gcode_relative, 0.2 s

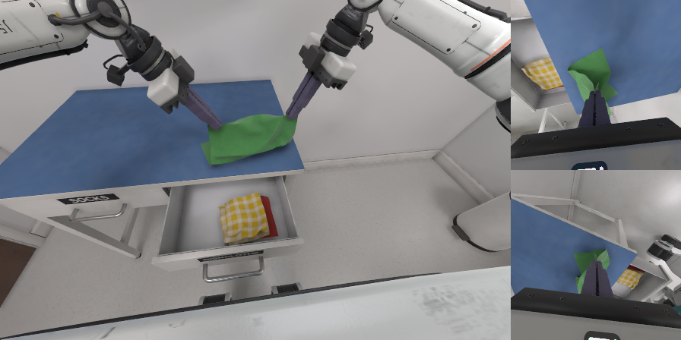R 552 -161 869, 9 33 -94, -96 -21 -17, 2. L 533 49 868, 13 -47 -87, 99 5 12, 2. Base. Head -7 52. Camera 145 -9 1149, 62 -7 -78, -12 -99 0

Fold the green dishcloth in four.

T1 G91 G1 X-10.0 Y-6.1 Z17.1 A0.3 B-1.9 C-1.9 S3.6
T2 G91 G1 X-5.7 Y-3.7 Z17.0 A-0.2 B-1.4 C-0.3 S3.5
